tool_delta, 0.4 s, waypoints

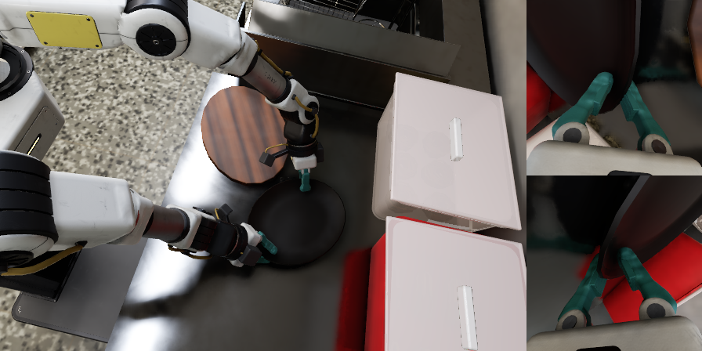R 74 691 158, 73 68 -4, 51 -50 70, 7. L 163 690 323, 21 85 -49, -6 51 86, 4. Camera 1514, 8 89 44, 100 -9 0

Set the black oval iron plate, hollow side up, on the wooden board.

R495505492496500502493 L498494490504502502496
